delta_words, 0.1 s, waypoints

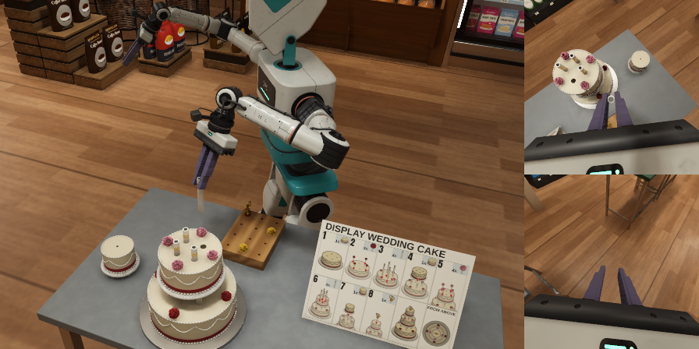R -538 824 1927, -61 78 -11, -17 0 99, 30. L -145 832 1101, -32 91 -26, -66 -1 75, 15. Base. Camera 1979, 2 59 81, 100 -4 0

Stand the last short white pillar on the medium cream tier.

R right 0 ccw 1 L right 4 up 25 near 49 tipnear 1 ccw 8 close 6 B500500500
